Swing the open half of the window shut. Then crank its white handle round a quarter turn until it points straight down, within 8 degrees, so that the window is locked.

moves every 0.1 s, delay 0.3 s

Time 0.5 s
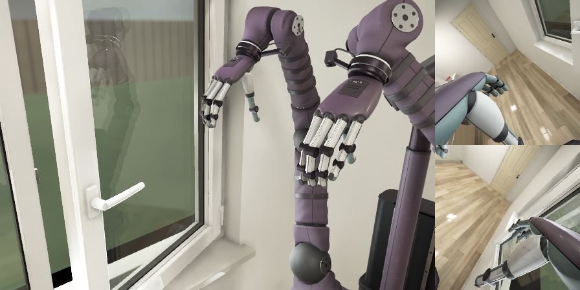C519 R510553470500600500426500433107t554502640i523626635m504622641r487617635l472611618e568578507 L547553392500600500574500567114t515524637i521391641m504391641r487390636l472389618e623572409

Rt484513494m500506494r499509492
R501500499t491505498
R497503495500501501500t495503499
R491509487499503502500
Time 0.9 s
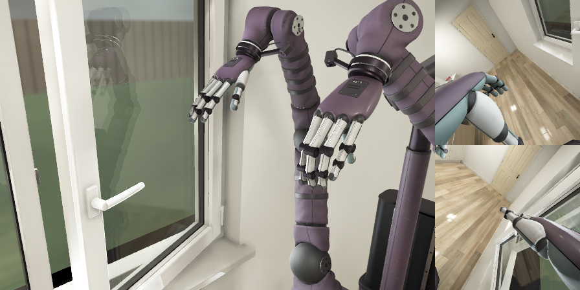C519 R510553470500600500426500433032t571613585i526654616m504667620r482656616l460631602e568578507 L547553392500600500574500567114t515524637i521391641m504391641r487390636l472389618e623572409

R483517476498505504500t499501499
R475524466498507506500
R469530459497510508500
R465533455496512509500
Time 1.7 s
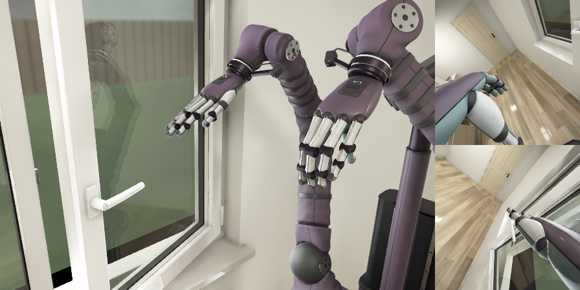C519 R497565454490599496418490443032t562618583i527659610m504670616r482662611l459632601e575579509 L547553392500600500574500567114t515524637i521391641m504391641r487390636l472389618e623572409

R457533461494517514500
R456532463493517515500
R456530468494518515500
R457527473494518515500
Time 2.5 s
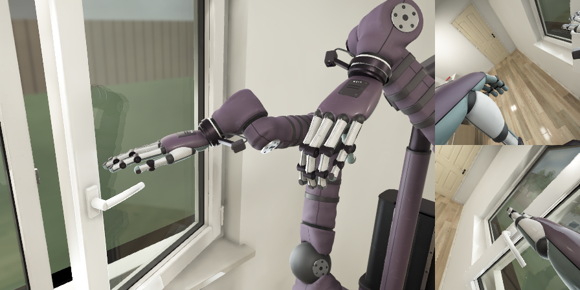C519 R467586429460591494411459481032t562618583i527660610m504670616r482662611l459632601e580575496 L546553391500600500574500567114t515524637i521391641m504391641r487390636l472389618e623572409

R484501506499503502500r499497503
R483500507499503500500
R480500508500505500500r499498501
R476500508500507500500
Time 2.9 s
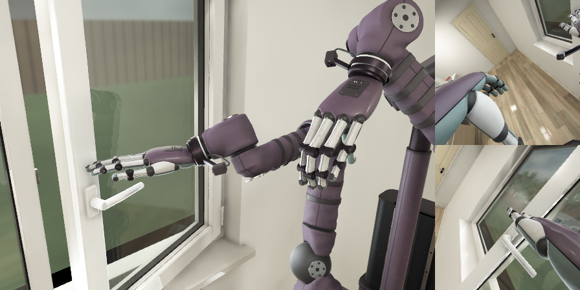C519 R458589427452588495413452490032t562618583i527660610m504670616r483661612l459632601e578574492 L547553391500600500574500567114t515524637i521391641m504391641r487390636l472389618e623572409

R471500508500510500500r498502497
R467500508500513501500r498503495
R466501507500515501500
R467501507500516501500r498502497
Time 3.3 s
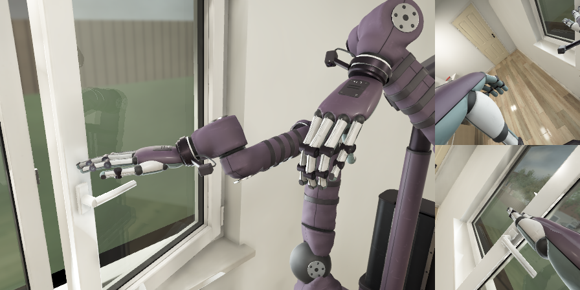C519 R452589430451587497413451494032t562618583i527660610m504670616r483659614l459632601e575573490 L547553391500600500574500567114t515524637i521391641m504391641r487390636l472389618e623572409

R469501506500516501500r498501499
R470500506500515502500r500501501
R472500507500514502500r501500502
R474500507500513502500r501499502
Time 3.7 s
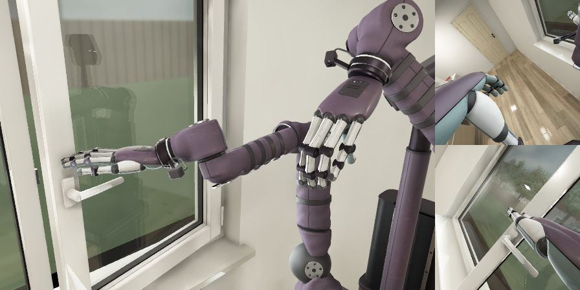C519 R441590432451587505413451508032t562618583i527660610m504670616r481661609l459632601e563572487 L546553391500600500574500567114t515524637i521391641m504391641r487390636l472389618e623572409

R476500508500512501500r500499501
R478500508500510501500
R480500508500508500500
R483500509501507500500
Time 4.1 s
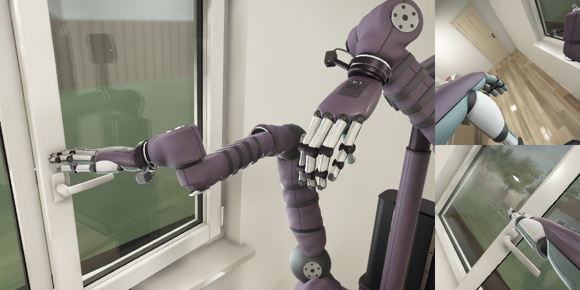C519 R430590435451586514417449524032t562618583i527660610m504670616r482661612l459632601e543575487 L546553391500600500574500567114t515524637i521391641m504391641r487390636l472389618e623572409

R485500509501506500500
R487499509500505501500
R488499508500504501500
R490499508
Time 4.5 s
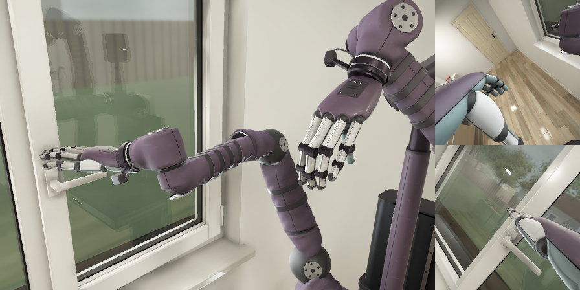C519 R422590439453586520420449532032t562618583i527660610m504670616r481661611l459632601e533579487 L546553391500600500574500567114t515524637i521391641m504391641r487390636l472389618e623572409

R492499507500502500500
R493499507m500501500
R493500508m500501499
R491501511m499502498
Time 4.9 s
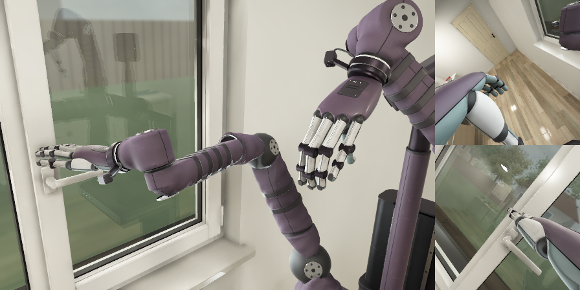C519 R418591441453586522422448536032t562618583i527660610m504670616r481661611l459632601e529580487 L546553391500600500574500567114t515524637i521391641m504391641r487390636l472389618e623572409

R492502511m498501499
Rm496504495r500501499
Rm495504496
Rm494503496r499502497 L499499502
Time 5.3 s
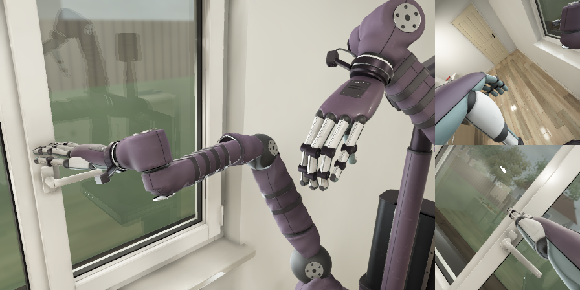C519 R417590442451584523424446535030t562618583i527660610m507667620r482660612l459632601e529581487 L547553391500600500574500567114t515524637i521391641m504391641r487390636l472389618e623572409

Rm493505494
R494502510497502496500m492504495
R500503507497503496500m492506492
R510504502497505496500m491507491 L499500503
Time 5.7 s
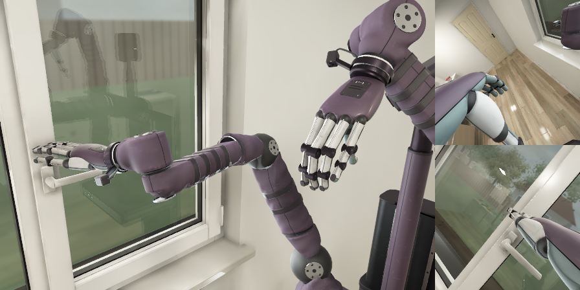C519 R416590442450583524424444534030t562618583i527660610m508667620r483660612l459632601e529581487 L547553391500600500574500567114t515524637i521391641m504391641r487390636l472389618e622572409

R523508503497509497500m490508491r498502498
R535511507498515499500m489505494
R540517516499520501500r500500501
R538523525501522503500m503497504r501499502
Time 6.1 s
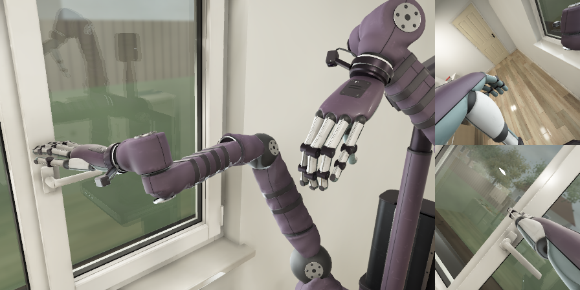C519 R417591442451584525424445535032t562618583i527660610m506672614r482662610l459632601e530580487 L546553391500600500574500567114t515524637i521391641m504391641r487390636l472389618e622572409

R531530529501519502500m506496505
R523534529502514501500m506496505
R514533523501508500500r500500499 L501499501
R506528514r500500499
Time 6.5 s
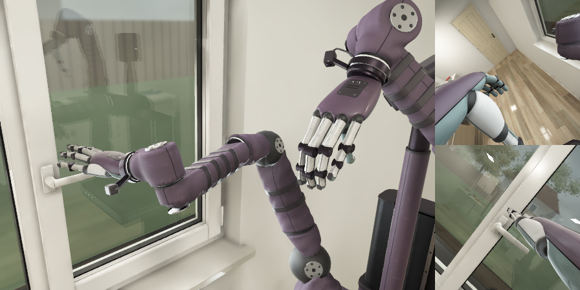C519 R428596447455583533433445549034t562618583i527660610m498675611r481662610l459632601e534578487 L546553391500600500574500567114t515524637i521391641m504391641r487390636l472389618e622572409

R501525507499501501500r500500499
R497526504498500502500
R493530500494501504500r500500501 L502500499
R488536495489501506500i500496505
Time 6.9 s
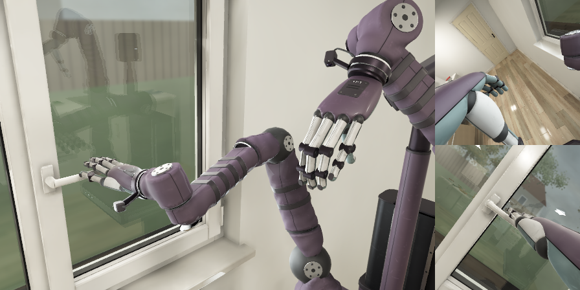C519 R434608456459582539441443557032t562618583i527660610m504671616r482661610l459632601e540576488 L546553392500600500574500567114t515524637i521391641m504391641r487390636l472389618e622572409

R483541489483502507500m500496505
R478544483479502507500i499490513m499490514
R475542478477502507500i499488516m500487517r500500499
R472538474476501505500i500486519m500486519e467516502
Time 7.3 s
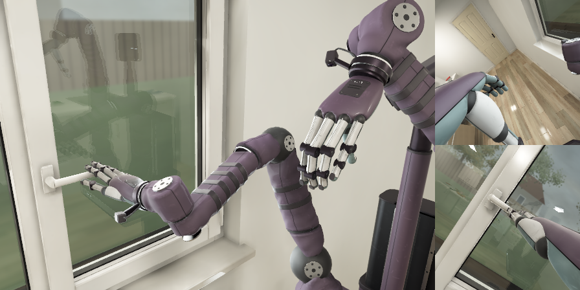C519 R432613456452580537445440559040t562618583i528668598m505679604r482662611l459632601e539576488 L547553391500600500574500567114t515524637i521391641m504391641r487390636l472389618e623571409

R469533471475501504500i501484520m502485519r500500499
R467528469474500503500i502483522m503484519 L497500499
R465523467474500503500i504482522m505485518
R463519465475499502500i504481522m506485517
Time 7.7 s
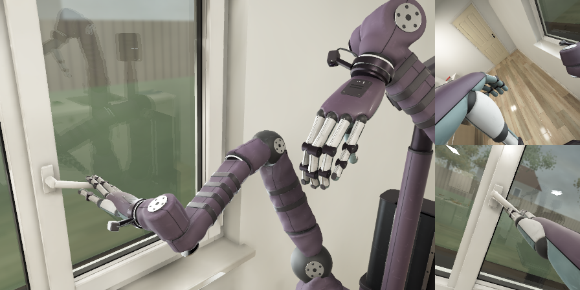C519 R426621449440577523457446572040t562618583i525669597m502679605r482661611l459632601e532580488 L548553392499600500574500567114t515524637i521391641m504391641r487390636l472389618e623572409

R462514465476499501500m507488514
R462508465476498500500i506480522m507487514
R465504467478497500500i506480522m508489512 L497500499
R468501469481496499500i508480521m509490510
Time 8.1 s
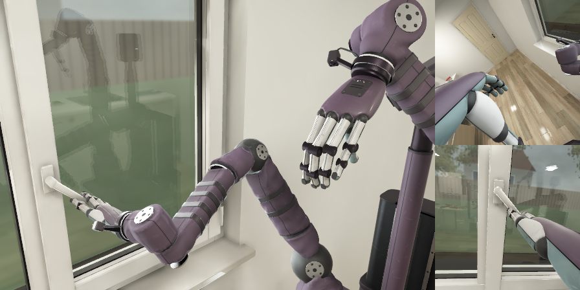C519 R417625440431572507469461587036t562618583i522666601m500672614r482661610l459632601e520586487 L548553392499600500574501567114t515524637i521391641m504391641r487390636l472389618e622572409

R473501473486494499500i510482519e482513495
R476501477489493498500i511481520m509492508
R480500479491493498500i512481520m508494506
R481500481492493498500i513480520
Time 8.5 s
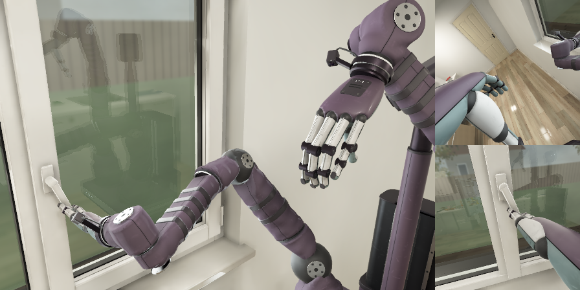C519 R408624431425566496478481596031t562618583i519662605m502667621r482661610l459632601e511592483 L547553392499600500574501567114t515524637i521391641m504391641r487390636l472389618e622572409

R481500481494492497500i514479521m507494506
R481500480495491497500i515478521m506495505
R481501480i516478521m505496504
R481502480i517478521m504498502
